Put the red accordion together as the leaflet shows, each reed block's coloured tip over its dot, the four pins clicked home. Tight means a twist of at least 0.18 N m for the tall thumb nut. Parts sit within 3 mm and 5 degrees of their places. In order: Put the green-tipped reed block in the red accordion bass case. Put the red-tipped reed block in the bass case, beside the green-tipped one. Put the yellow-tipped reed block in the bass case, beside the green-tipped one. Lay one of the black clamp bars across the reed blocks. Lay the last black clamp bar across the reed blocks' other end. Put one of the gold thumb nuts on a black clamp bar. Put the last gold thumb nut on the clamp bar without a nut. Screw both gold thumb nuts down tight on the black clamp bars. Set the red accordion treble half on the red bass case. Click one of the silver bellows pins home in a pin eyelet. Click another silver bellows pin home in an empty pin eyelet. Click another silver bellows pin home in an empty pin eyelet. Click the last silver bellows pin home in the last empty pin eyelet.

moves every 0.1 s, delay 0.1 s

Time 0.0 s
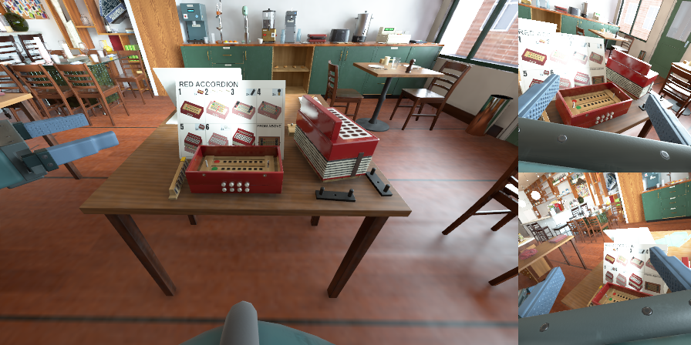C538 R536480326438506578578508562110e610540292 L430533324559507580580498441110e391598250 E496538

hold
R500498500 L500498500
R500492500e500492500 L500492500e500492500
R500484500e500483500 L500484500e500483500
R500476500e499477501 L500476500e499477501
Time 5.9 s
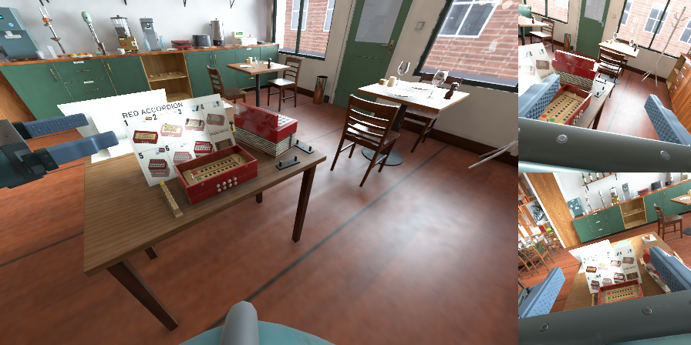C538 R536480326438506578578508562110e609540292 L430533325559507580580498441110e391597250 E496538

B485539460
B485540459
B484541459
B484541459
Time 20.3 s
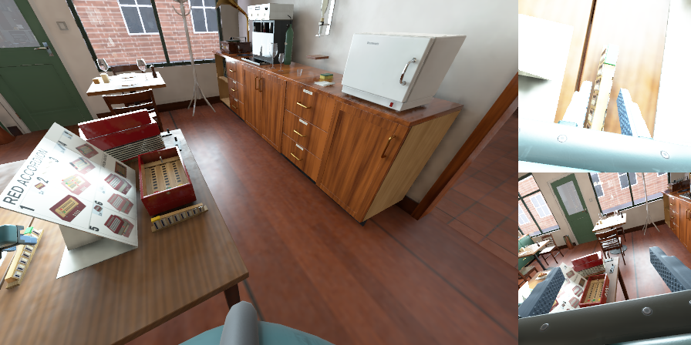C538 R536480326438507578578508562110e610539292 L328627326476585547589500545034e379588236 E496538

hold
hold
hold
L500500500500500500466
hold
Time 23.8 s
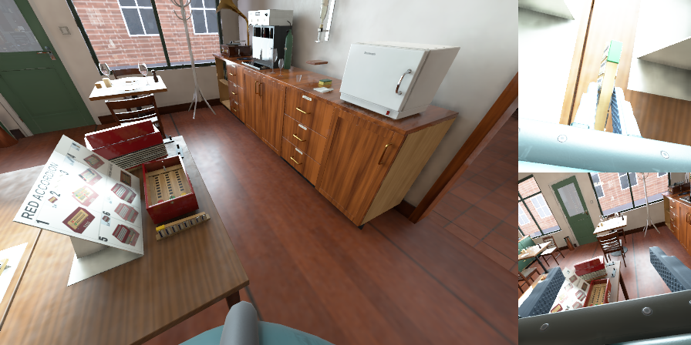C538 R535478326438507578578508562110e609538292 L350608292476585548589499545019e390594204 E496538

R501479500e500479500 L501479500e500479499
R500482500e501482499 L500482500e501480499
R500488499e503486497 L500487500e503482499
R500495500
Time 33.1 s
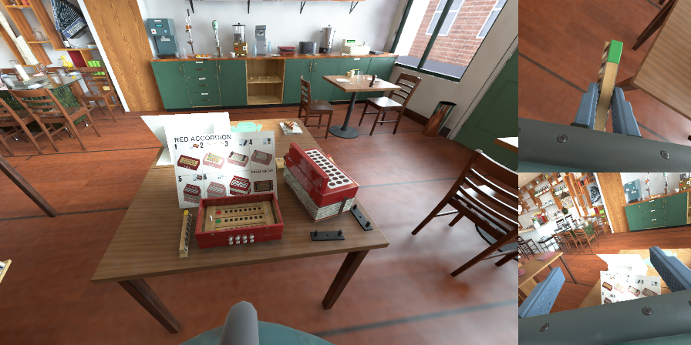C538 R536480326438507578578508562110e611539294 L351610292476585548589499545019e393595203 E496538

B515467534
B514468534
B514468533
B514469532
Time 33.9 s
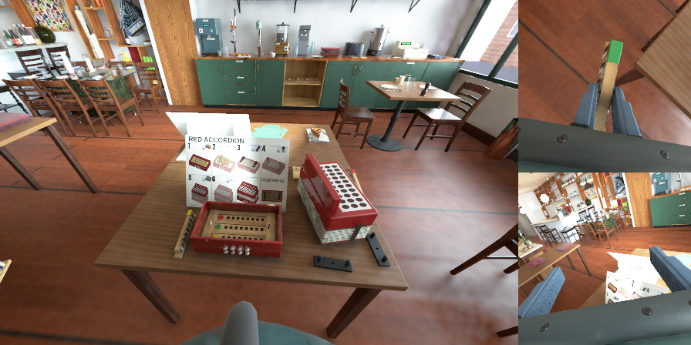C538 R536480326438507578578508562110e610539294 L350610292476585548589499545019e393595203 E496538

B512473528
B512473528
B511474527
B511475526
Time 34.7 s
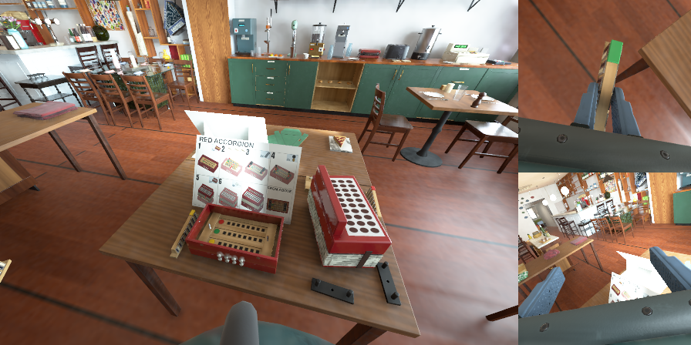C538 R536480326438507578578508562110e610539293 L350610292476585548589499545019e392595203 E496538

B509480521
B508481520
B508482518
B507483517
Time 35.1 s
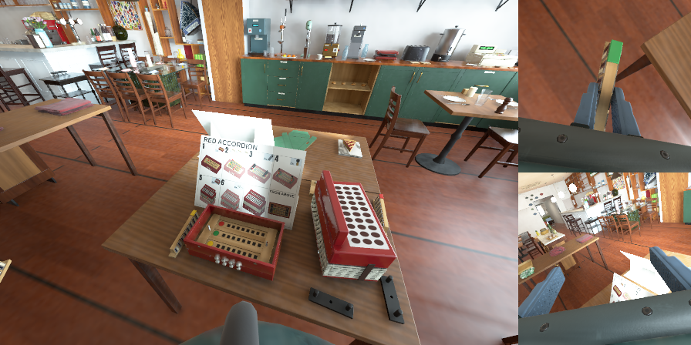C538 R536480326438507578578508562110e610539293 L350610292476585548589499545019e392595203 E496538

B507484516
B506486515
B506487514
B505487513
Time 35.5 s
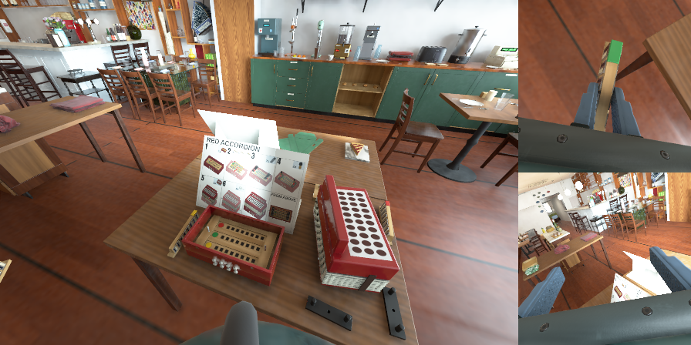C538 R536480326438507578578508562110e610539293 L350610292476585548589499545019e391595203 E496538

B505488512
B504489511
B504491510
B504492509
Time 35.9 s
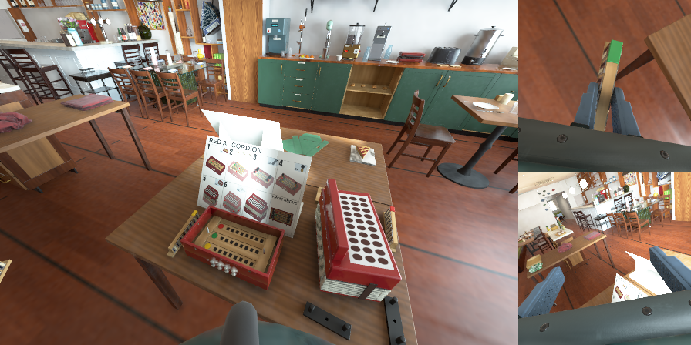C538 R536480326438507578578508562110e610539292 L350610292476585548589499545019e391595203 E496538

B503493507
B502494506
B502495505
B502496504
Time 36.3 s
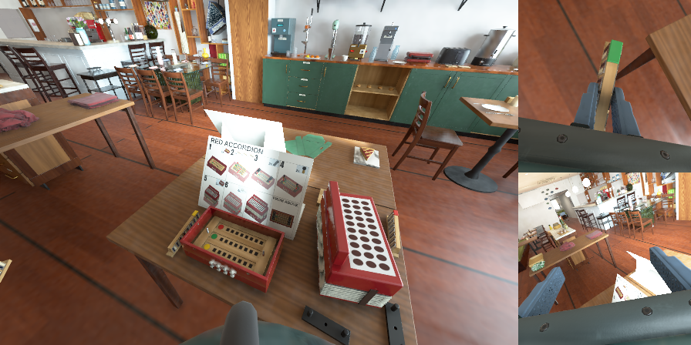C538 R536480326438506578578508562110e610539292 L350610292476585548589499545019e391595204 E496538

B501497503
hold
hold
hold
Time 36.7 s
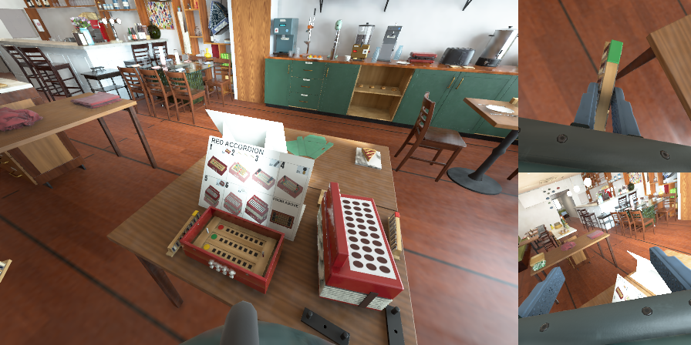C538 R536480326438506578578508562110e609540292 L350610292476585548589499545019e391595204 E496538

hold
hold
hold
L512500504500498500500
L525501510500496500500
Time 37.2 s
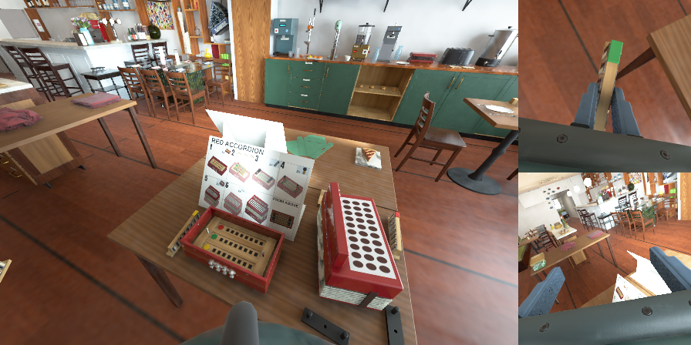C538 R536480326438507578578508562110e610539292 L351610292476585547589500546019e391595204 E496538

L537502515500494500500
L544503518500493500500
L548504520500492500500
L550503520500492500500e499506522
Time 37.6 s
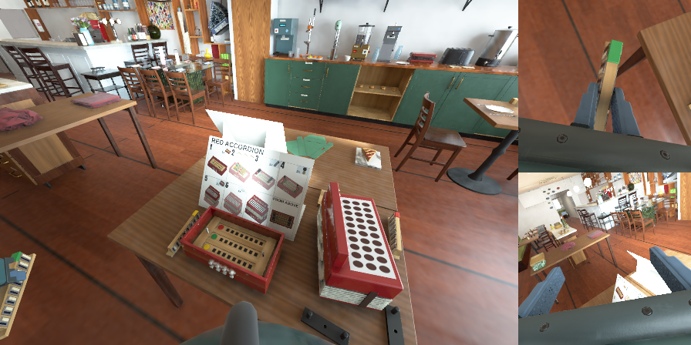C538 R536480326438507578578508562110e610539292 L367611299472585545584500554019e393599209 E496538

L549503520500492499500e486496523
L549503520500492499500e477487528
L549504520500492499500e477486537
L549504520500492499500e485491545
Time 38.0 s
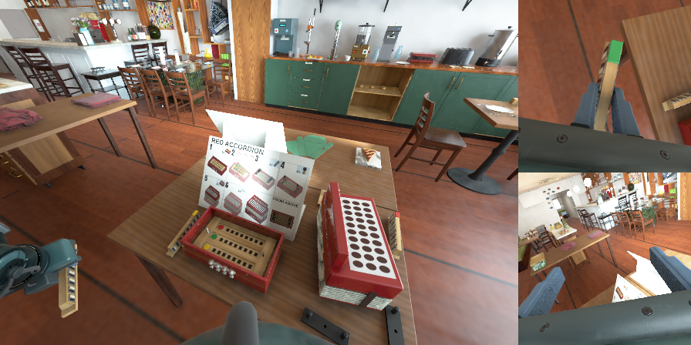C538 R536480326438507578578508562110e610540292 L388613308466585541577500563019e385595222 E496538

L549504519500492499500e495497552
L549504519500492500500e504500555
L550504520500493500500e509498559
L549504520500493499500e513495558
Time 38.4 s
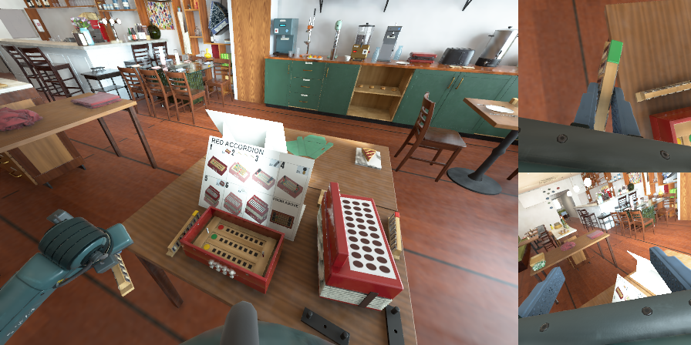C538 R536480326438507578578508562110e610540292 L409615316461585537569500572019e386594245 E496538

L546503518500493499500e514490555
L543503517500494499500e509477556
L543503517500494499500e508466559
L545504518500492499500e518464560
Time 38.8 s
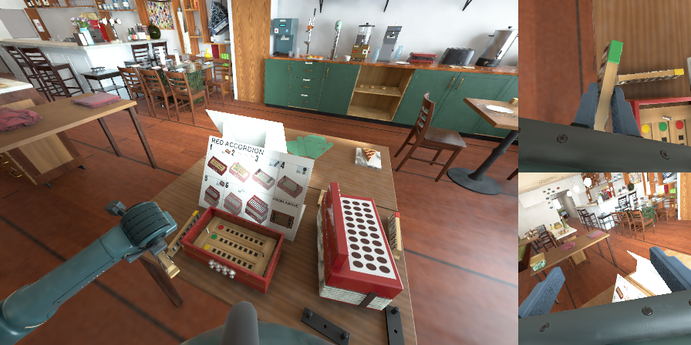C538 R536480326438507578578508562110e610540292 L428616324458585533561500579019e391586270 E496538

L547503519500492500500e531470556
L549503520500492500500e540479548
L550503520500492499500e546483540
L551503519500492499500e549482535
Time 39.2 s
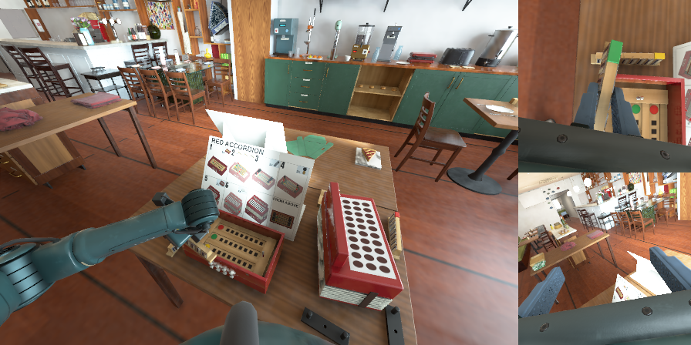C538 R536480326438507578578508562110e609539292 L448618332454585527551500586019e407576290 E496538

L548506519500493499500e549480530
L544512517500494500500e547478525
L533517513500495500500e537483516
L516522506e520492507
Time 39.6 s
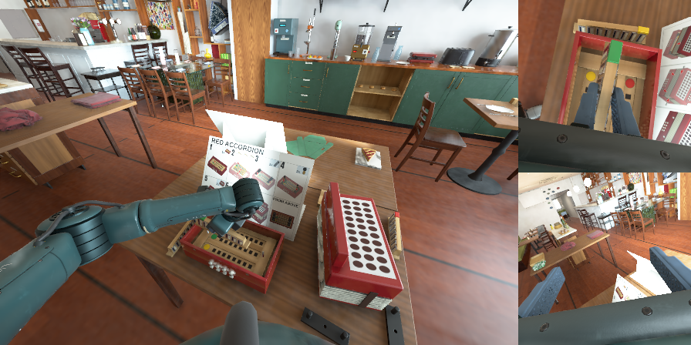C538 R536480326438507578578508562110e609539292 L468622340451584522542500591019e426567301 E496538

L503520502e506498502
L499510500e500499500
hold
hold
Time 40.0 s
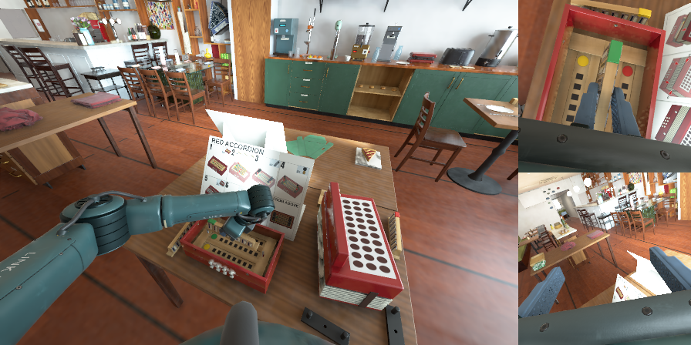C538 R536480326438507578578508562110e610540292 L470629341452585522541500591019e428567302 E496538

L500500500
L501504500500500498500
L503512499499500496500
L504518498498500496500
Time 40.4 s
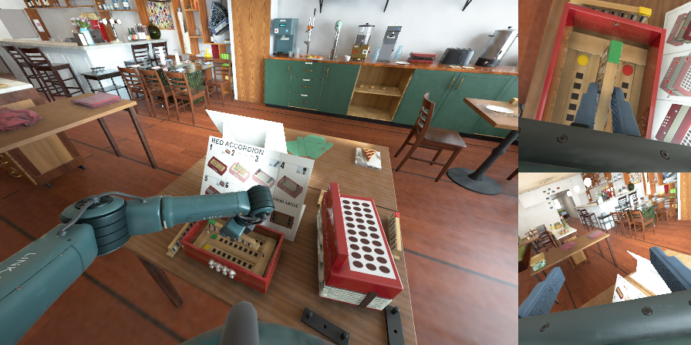C538 R536480326438507578578508562110e610540292 L470630340453586522541499591019e428568301 E496538

L503519498498500496500
L503516499
L501513500
L500509500
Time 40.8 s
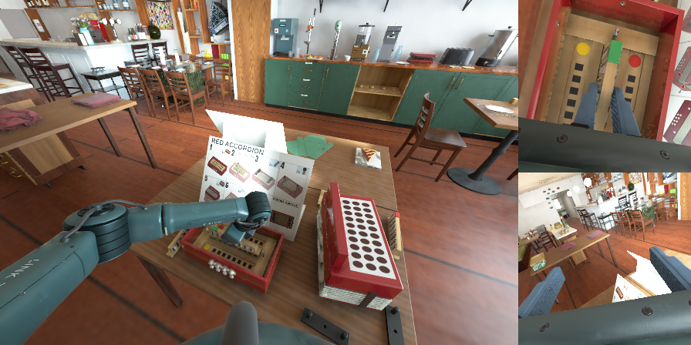C538 R536480326438507578578508562110e610540292 L472638340457588520541500591019e428572300 E496538

L498503501
L498500501
hold
L500501500
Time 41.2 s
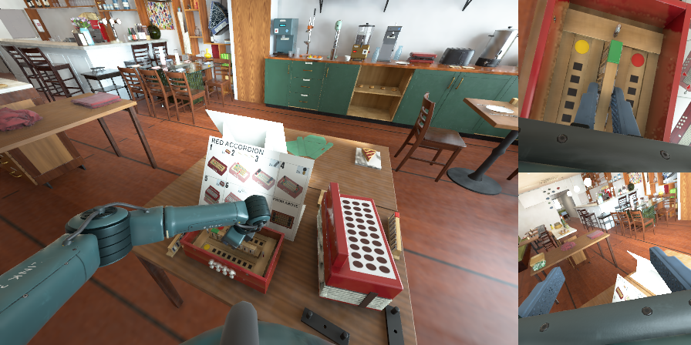C538 R536480326438507578578508562110e610540292 L471640340457588520541500591019e428572299 E496538

L500503500501500502500
L501504500501500503500
L501504499501500503500
L501503499
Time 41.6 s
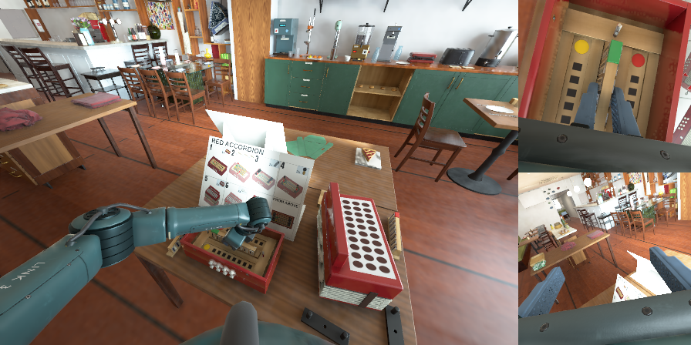C538 R536480326438507578578508562110e610540292 L471641340454587520541500591019e430573299 E496538

hold
hold
hold
L500500500500500500500
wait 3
L500500500500500500510
L500500500500500500507
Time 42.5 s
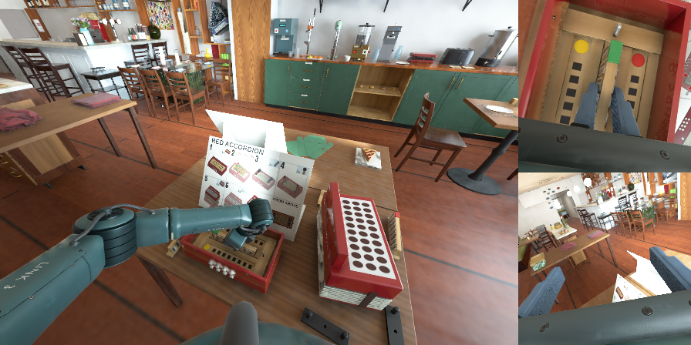C538 R536480326438507578578508562110e610540292 L471641340454586521541500591019e430573300 E496538

hold
hold
hold
hold
R506512503498502499460 L500488500
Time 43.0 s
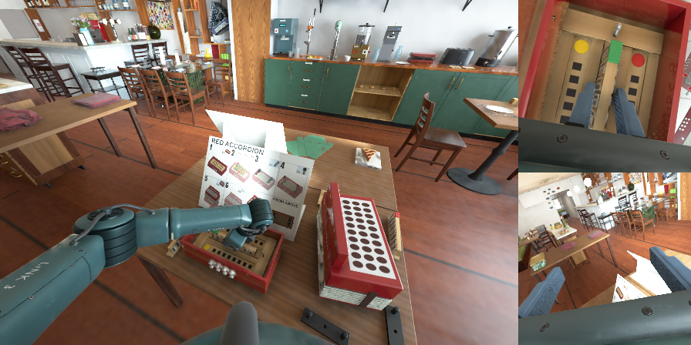C538 R536480326438506578578508562110e610540292 L471641340454586521541500591026e430573300 E496538

R513525506496505497460 L499475498
R521537508495507496460 L490467491
R525544509494508496463 L478467483500500500500e468479502
R527548510493509495500 L466473475e458477498
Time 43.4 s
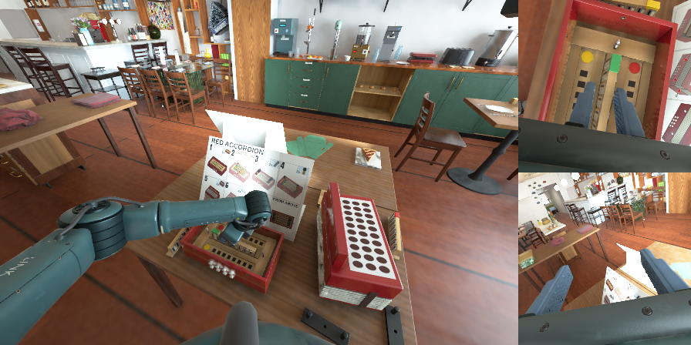C538 R543494330446515583584508554079e617547282 L467629337454586522541499591026e422567301 E496538

R527549511492510495500 L460480469e454483491
R527550511492510495500e516519463 L460488469
R527550511492510495500e510521469 L464492472
R529550513492509495500 L465496473
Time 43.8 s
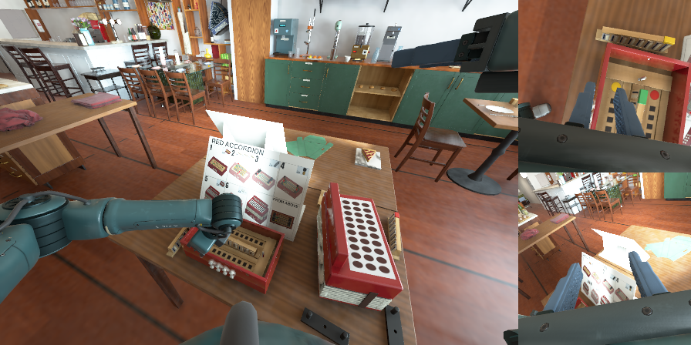C538 R555515334459527587591507540060e624556267 L451622324454586522541499591026e404562296 E496538

R529548514492509496500 L466498473
R528549514492509496500 L466501473
R528550513491510497500 L467503474
R528550510491510497500 L467506474
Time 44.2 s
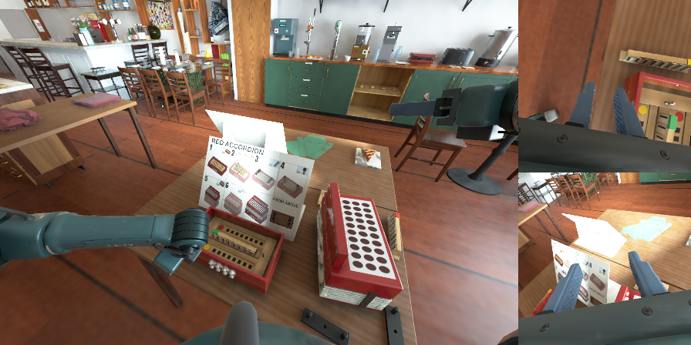C538 R567535340472539588596506527060e622569259 L437622313454586522541499591026e390560286 E496538

R527551507491510497500 L465508473
R526552505491510497500 L462512471
R526551505491510497500 L462515470e470494463
R526551507491510498500 L467515474e475493467
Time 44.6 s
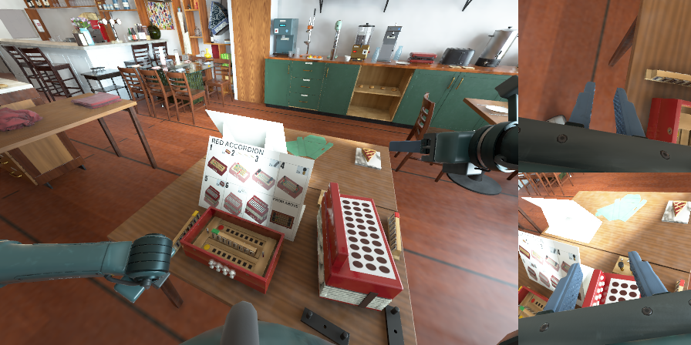C538 R578557343487551585599505513060e618580251 L421627301454586522541499591026e376559271 E496538

R527549508491510499500 L476511481
R528549509491510499500 L487506490
R527549508491510499500
R527549508491510499500 L500500500
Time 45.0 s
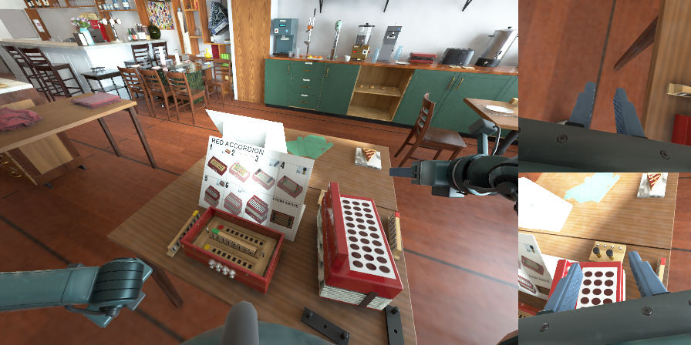C538 R590578347499562579600504498060e616585246 L414630296454586522541499591026e372557264 E496538

R527549508491510499500
R526548508491510500500
R526549508492510501500
R527548508492509501500
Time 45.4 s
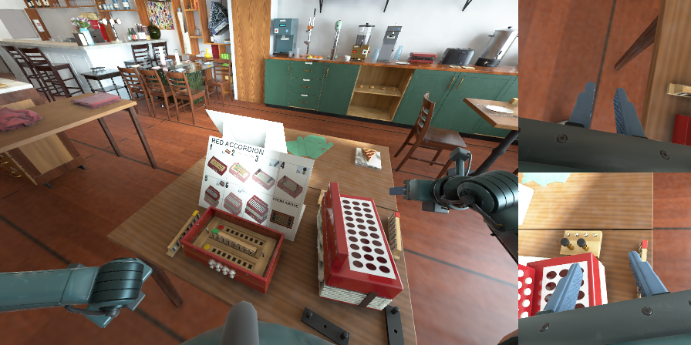C538 R601599350510571569598503483060e614588245 L414630296454586521541499591026e372557264 E496538

R527548508491509501500
R526548508491510501500
R525548508492510501500
R525547507492509501500
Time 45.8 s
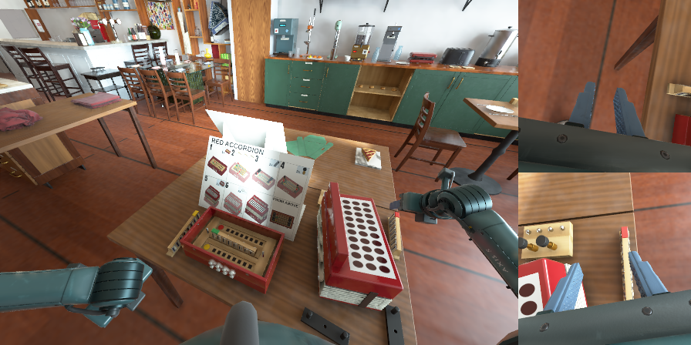C538 R612620354518580558595501469060e611591249 L414630296454586521541499591026e372557264 E496538

R524544506492509502500
R520536505494507502500
R514527504496505501500
R508514502498503500500
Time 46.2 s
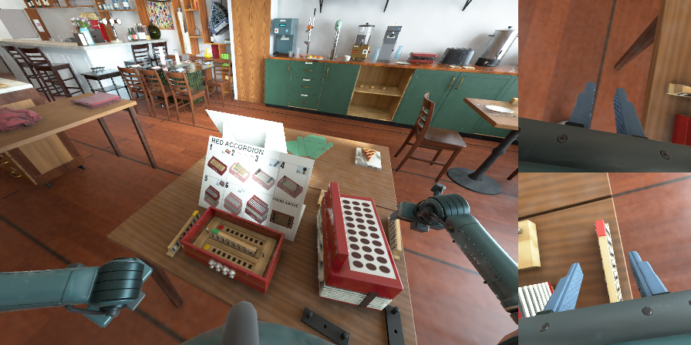C538 R621636356521585548591500459060e607593255 L414630296454586521541499591026e372557264 E496538

hold
hold
hold
R499507504
R498514507500500500474
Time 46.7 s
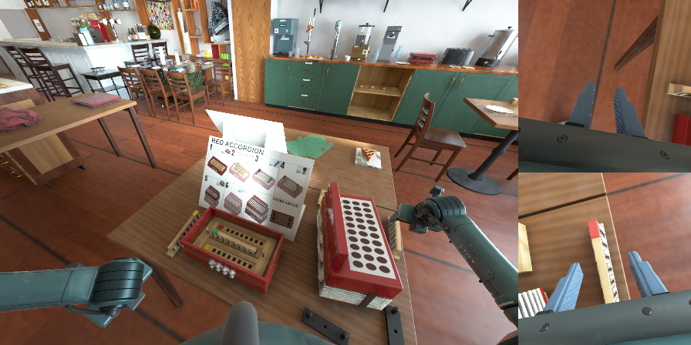C538 R622637357522586547591500458060e606594256 L414630296454586521541499591026e372557264 E496538

R498518506
R500518504
R500517502
R499516500
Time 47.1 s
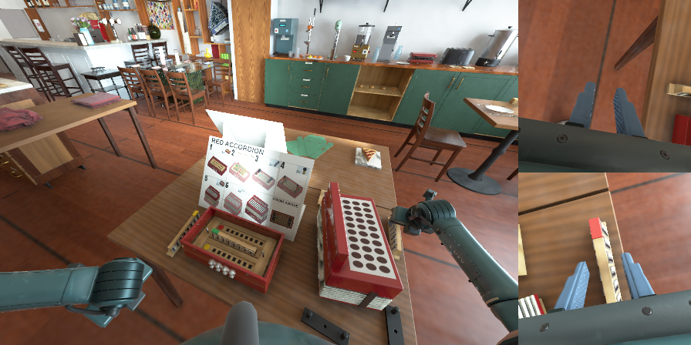C538 R621645359521586547591500458034e604595258 L414630296454586521541499591026e372557264 E496538

R500510499
hold
hold
hold
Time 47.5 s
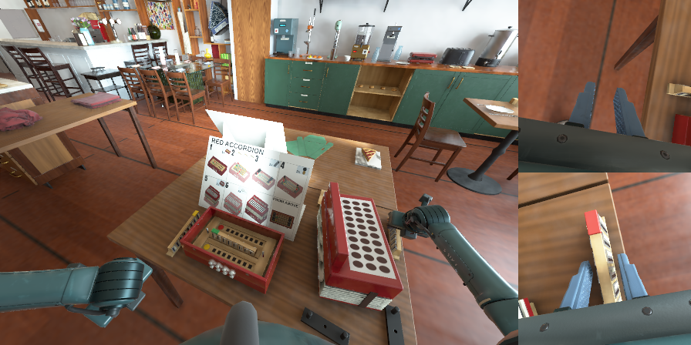C538 R621648359521586547591500458034e603596258 L414630296454586521541499591026e372557264 E496538

R500500500500500500466
hold
hold
hold
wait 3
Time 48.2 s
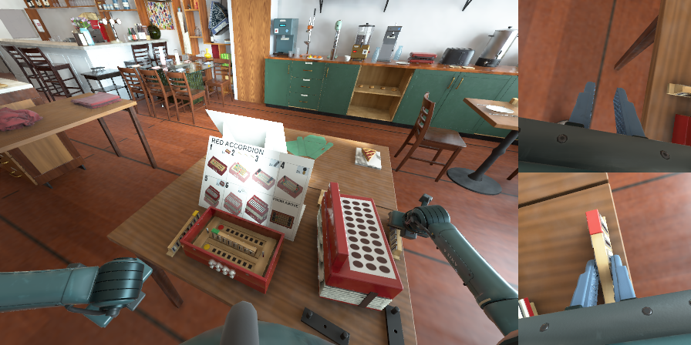C538 R621648359521586547591500458017e603596258 L414630296454586521541499591026e372557264 E496538

hold
R500488500e501499500
R500473500e505495499
R500457501e510490500
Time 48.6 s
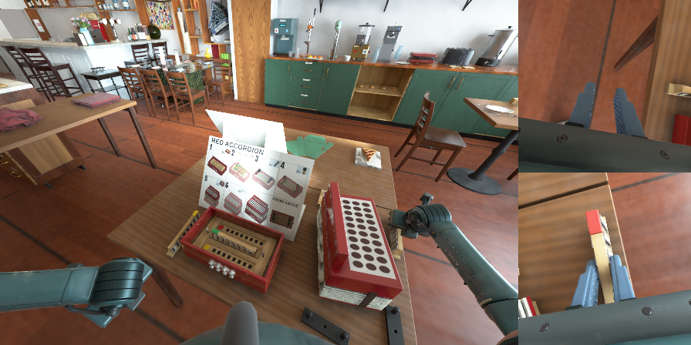C538 R621643359521586547591500458017e604595258 L414630296454586521541499591026e372557264 E496538

R500449500e512487502
R500444501e513485505
R500443501e512484507
R498442501500499500500e512483510
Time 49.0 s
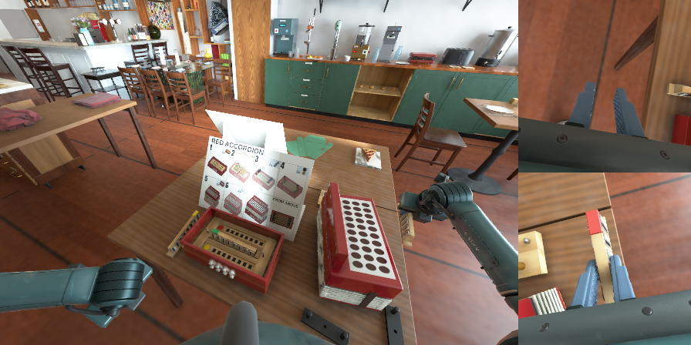C538 R621621359522586547591500458017e609590259 L414630296454586521541499591026e372557264 E496538

R494444500500498500500e510483511
R484448500500495500500e507485512
R471453500500491500500e504488512 L500500500
R458464499500487500500e500493512
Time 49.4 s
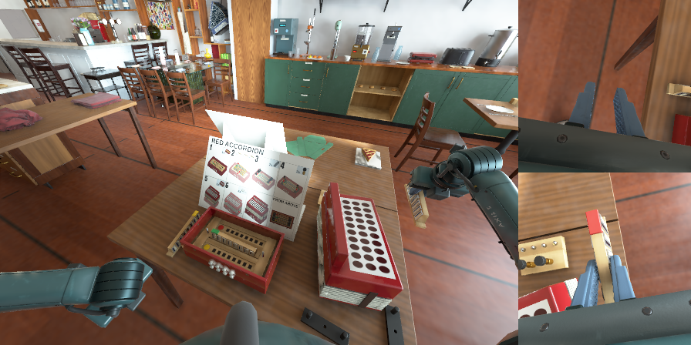C538 R614599359518586548594500465017e612583264 L414630296454586521541499591026e372557264 E496538

R450474498500484500500e496498512
R444481498500483501500
R444483499500483501500
R443485498500482500500
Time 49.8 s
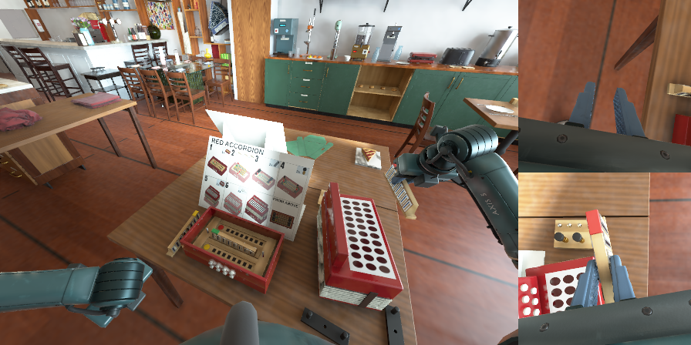C538 R592589358506586551599500488017e610583270 L414630296453586521541499591026e372557264 E496538

R442486498500482500500e494494517
R441487497500482501500e493493519
R443489497500482501500e487498521
R442490497500482501500e486496523
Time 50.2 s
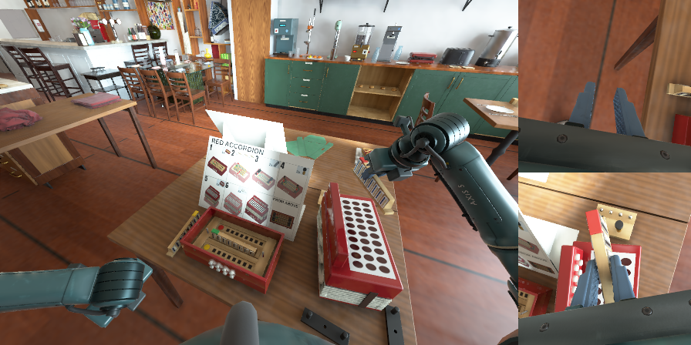C538 R567584356493586551599500515017e606581278 L414630296454586521541499591026e372557264 E496538

R441490497500482500500e486492524
R442491497500482500500
R441492496500481501500
R441494496500481501500
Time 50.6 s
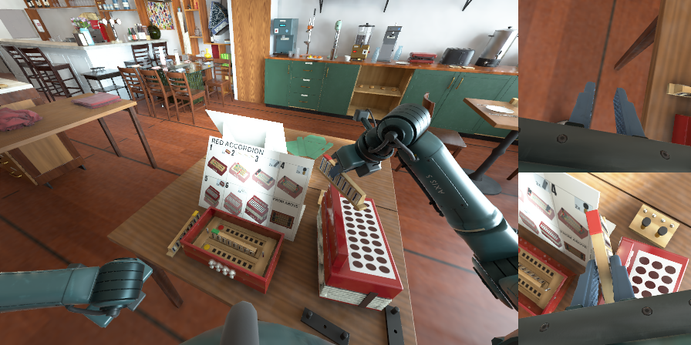C538 R542581355479586547591500541017e598579288 L414630296454586521541499591026e372557264 E496538

R442495496500482500500
R442496496500482500500
R442497496500482501500e465500521
R442498496500482501500e464500519
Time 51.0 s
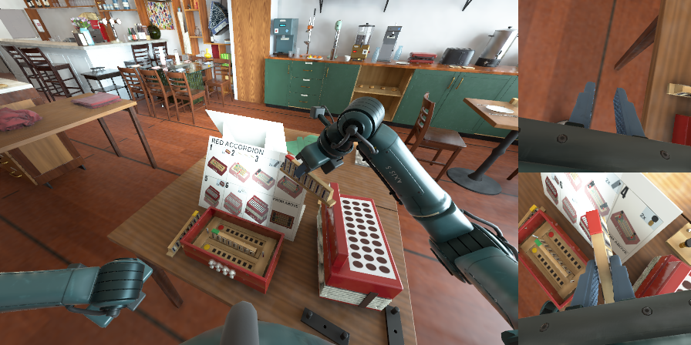C538 R517579353467586540577500564017e584579298 L414630296454586521541499591026e372557264 E496538

R442499495500482500500e464498517
R442500495500482500500e464496515
R443503495500482501500e464496512
R445510495500482501500e466499508
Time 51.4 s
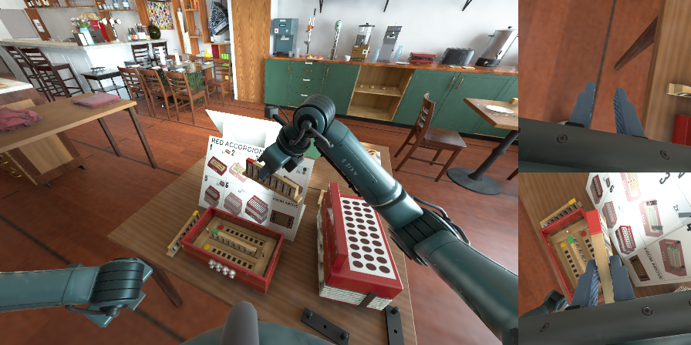C538 R493580351458586529558500582017e568577305 L414630296454586521541499591026e372557264 E496538

R450520496500484500500
R464534497500488500500
R479546498500493501500
R492554498
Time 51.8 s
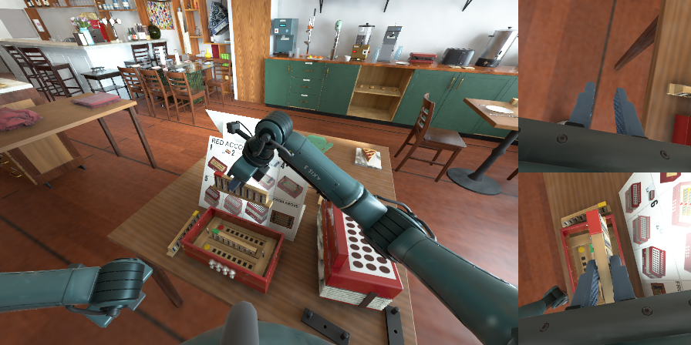C538 R476593350453586521541500591017e560581304 L415630296454586521541499591026e372557264 E496538

R498557499
R501557500e504524482
R502553500e503521483
R502543499e502516486
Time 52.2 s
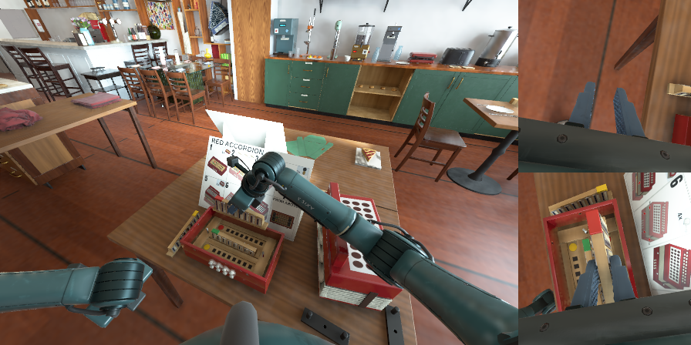C538 R475617350453586521541501591017e561590297 L414630296454586521541499591026e372557264 E496538

R502532499
R501517499
hold
hold
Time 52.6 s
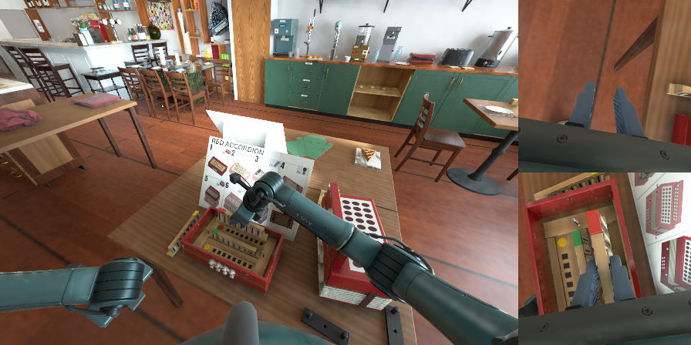C538 R476625350453585522541500591017e562593294 L414630296454586521541499591026e372557265 E496538

hold
R499510500499499497500
R498517501498498495500
R496520501497498496500
R497520501497499497500
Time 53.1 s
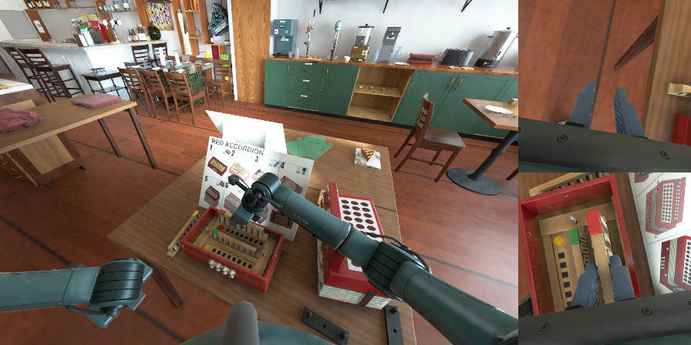C538 R475628351456587520540499592017e559592296 L414630296454586522541499591026e372558265 E496538

R499520499
R501502502499500500500
R501502502
hold
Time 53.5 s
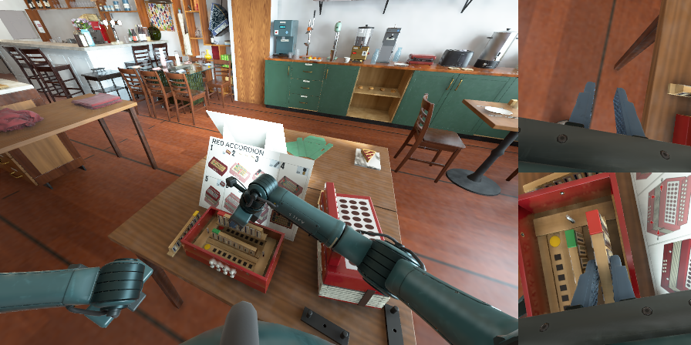C538 R475630352457588520539499592017e558592297 L415630296454586522541499591026e372558266 E496538

hold
hold
R501502502
R501499502
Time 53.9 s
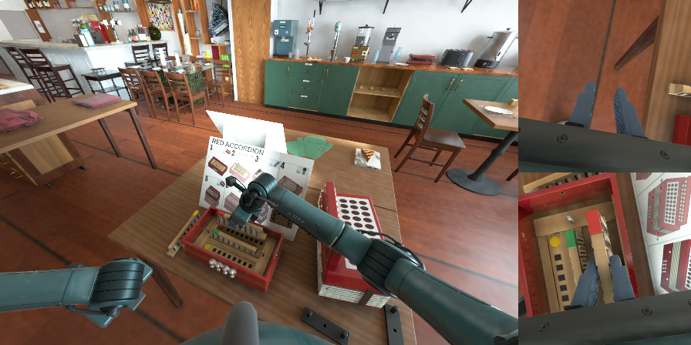C538 R475630352457588520540499592017e558592297 L415630296454586522541499591026e372557266 E496538

R501495501
R500501501
hold
hold
L500501501
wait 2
R500504499
R499510497498500499500
